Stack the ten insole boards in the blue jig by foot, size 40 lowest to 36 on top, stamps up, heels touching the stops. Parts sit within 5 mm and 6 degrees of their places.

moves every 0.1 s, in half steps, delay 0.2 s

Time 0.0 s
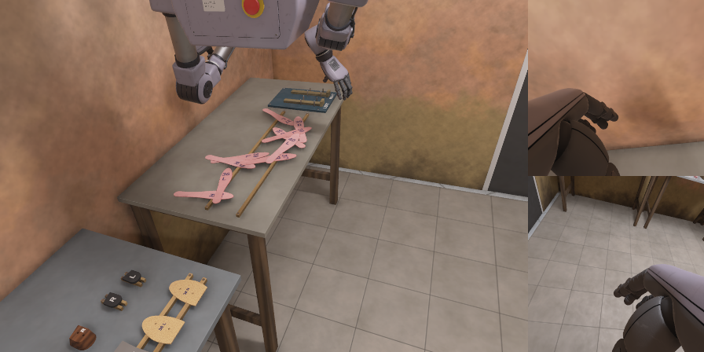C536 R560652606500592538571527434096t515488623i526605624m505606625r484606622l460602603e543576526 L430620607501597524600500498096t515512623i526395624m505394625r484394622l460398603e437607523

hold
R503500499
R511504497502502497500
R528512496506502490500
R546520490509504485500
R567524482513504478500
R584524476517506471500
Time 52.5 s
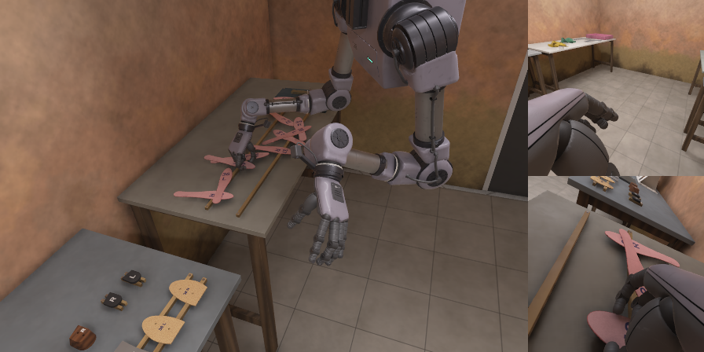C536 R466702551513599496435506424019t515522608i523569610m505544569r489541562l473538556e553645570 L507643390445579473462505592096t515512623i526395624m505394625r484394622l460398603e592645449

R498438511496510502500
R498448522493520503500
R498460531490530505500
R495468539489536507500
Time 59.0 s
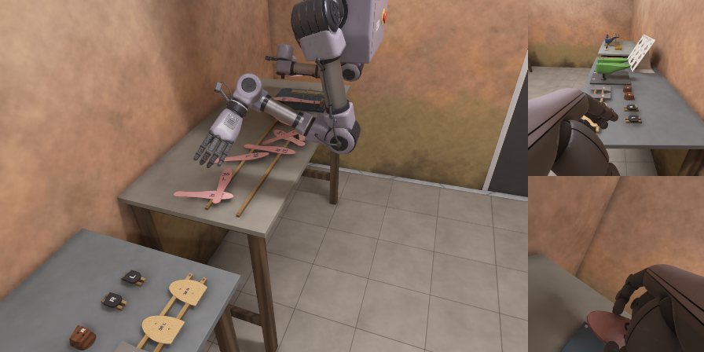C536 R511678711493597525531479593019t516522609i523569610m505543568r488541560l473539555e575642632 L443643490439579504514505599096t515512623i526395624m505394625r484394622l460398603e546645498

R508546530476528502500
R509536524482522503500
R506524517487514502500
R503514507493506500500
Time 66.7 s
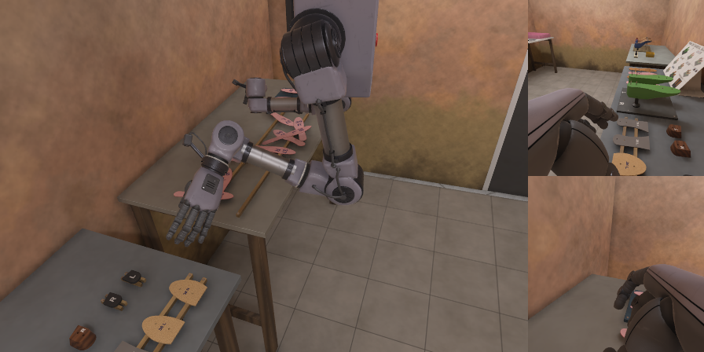C536 R464667627460579546539469587028t516516609i524576610m505543574r489540566l473538559e550645556 L436643404439579492494505600096t515512623i526395624m505394625r484394622l460398603e536645429

B499538516
B500528513
B500517508
hold
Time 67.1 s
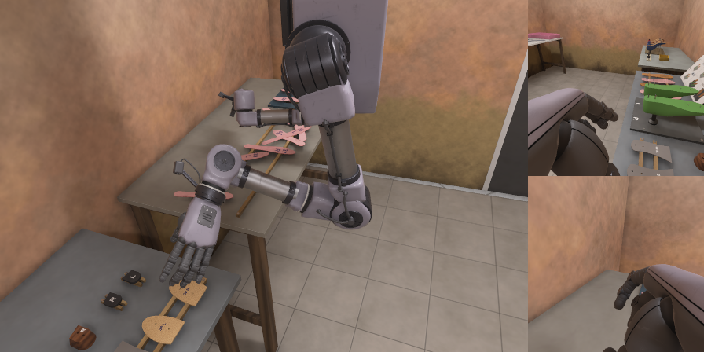C536 R454667606457579544535469589028t516516609i524576610m505543574r489540566l473538559e544645542 L438643382439579489489505599096t515512623i526395624m505394625r484394622l460398603e536645416

R501498503
hold
hold
hold
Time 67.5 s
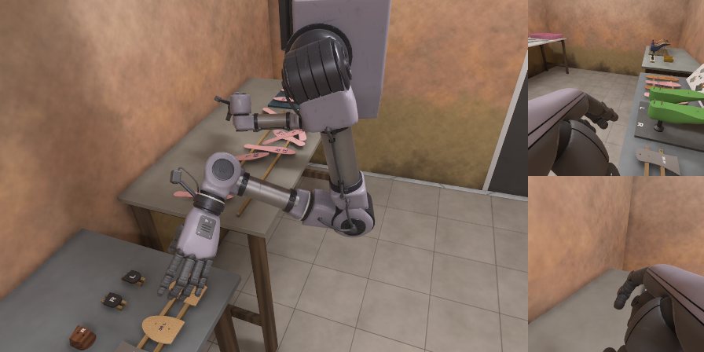C536 R451667601457579544533469589028t516516609i524576610m505543574r489540566l473538559e543645538 L439643377440579488487505599096t515512623i526395624m505394625r484394622l460398603e536645412

hold
hold
R502508489496498495500
R503518476490498489500
R507532457481496481500
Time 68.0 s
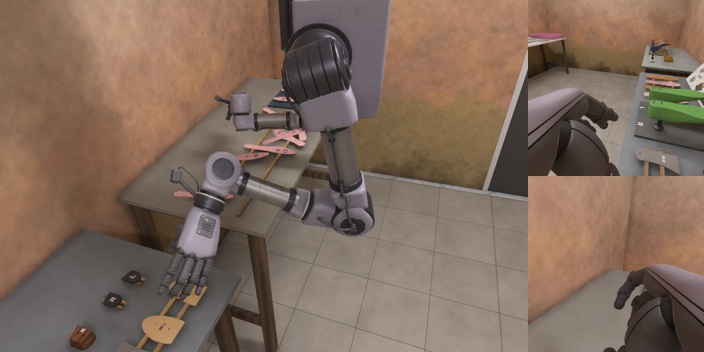C536 R451667601457579544533469589028t516516609i524576610m505543574r489540566l473538559e543645538 L439643376440579488487505599096t515512623i526395624m505394625r484394622l460398603e536645412

R508544444475494476500
R509550438473494472500
R510552436474494470500
R509552438474494470500
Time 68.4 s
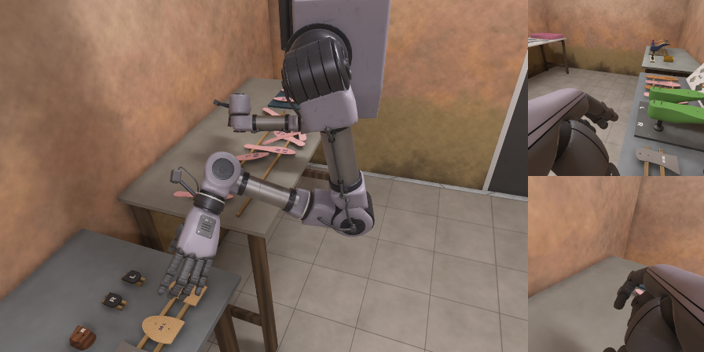C536 R453675591467590530526478594028t516516609i524576610m505543574r489540566l473538559e540646530 L439643376440579488487506599096t515512623i526395624m505394625r484394622l460398603e536645412

R510552436472494469500
R508552437472494469500
R508550440474494470500
R505540452480496479500
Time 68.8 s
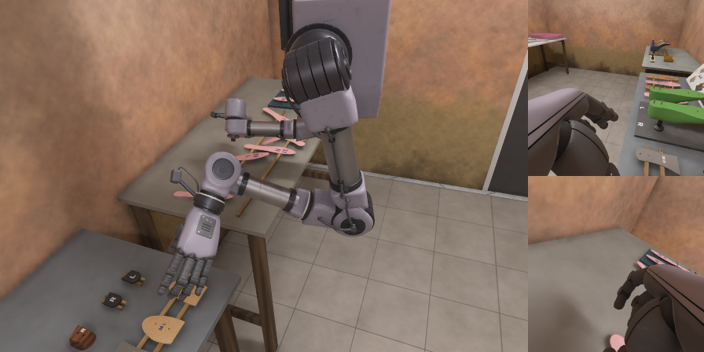C536 R456686577487599511519492598028t516516609i524576610m505543574r489540566l473538559e535647521 L439643376440579488487506599096t515512623i526395624m505394625r484394622l460398603e536645412

R505528468486498485500
R503514483492498490500
hold
hold
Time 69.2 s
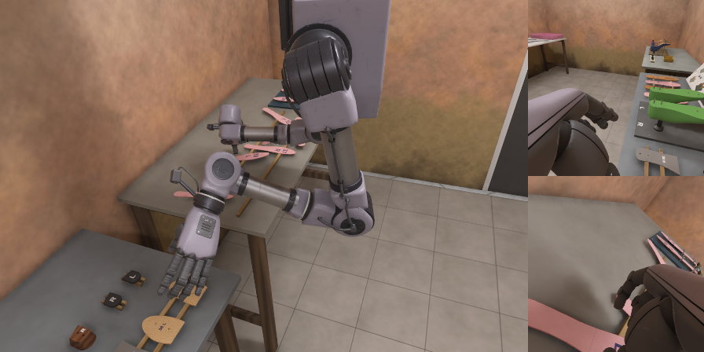C536 R458694567501600498516502599028t516516609i524576610m505543574r489540566l473538559e531647518 L439643376440579488487506599096t515512623i526395624m505394625r484394622l460398603e536645411

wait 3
R501500503
hold
R499500502
hold
